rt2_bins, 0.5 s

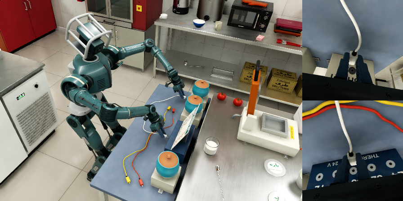R 586 -99 47, 50 -1 -86, 2 100 0, 16. L 596 346 47, 50 -1 -87, 2 100 0, 16. Base. Camera 839 -1086 1183, -26 72 -64, 93 37 4

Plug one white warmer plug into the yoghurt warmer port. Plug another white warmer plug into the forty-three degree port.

0 133 124 131 128 128 128 254 134 132 130 127 128 127 255 128 128 128
